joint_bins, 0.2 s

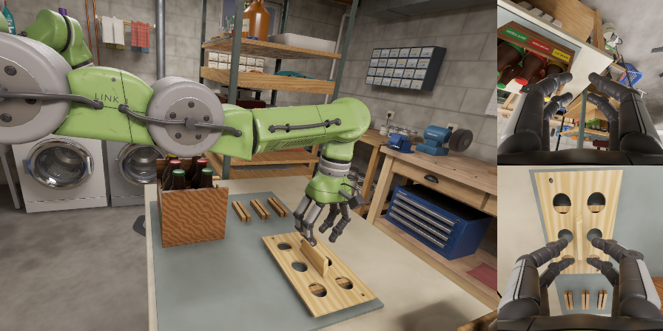R joints 7 42 28 26 140 117 -35, 668 -277 108, 0 0 -100, -98 20 0, 34, tips 19 -25 147, 18 25 147, -18 25 147, -18 -25 146. L joints -4 -63 69 128 51 -139 -20, 343 187 240, 44 0 -90, -21 97 -10, 23, tips 19 20 146, 18 -20 147, -18 -20 146, -18 20 146. Torso joints 832. Base. Camera 242 -576 431, 55 76 -34, 83 -55 11

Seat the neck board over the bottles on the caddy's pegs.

128 131 123 127 131 123 130 65 129 130 128 128 127 128 128 126 128 128 129 128 127 128 129 127 128 128 129 47 128 128 128 128 128 128 128 128 128 128 128 128 128 128 128 128
